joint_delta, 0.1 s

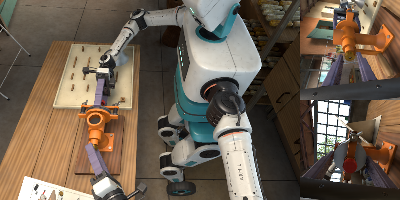R joints 63 31 -88 94 -4 26 -22, 444 134 159, 2 100 0, 0 0 -100, 88. L joints 90 92 -116 102 5 51 -12, 446 292 160, 47 -87 -15, -29 1 -96, 38. Torso joints 355. Base. Camera 305 577 835, -6 -59 -80, -100 2 6

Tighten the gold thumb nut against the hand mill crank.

R501500499500500500501490 L510497552498364504778500
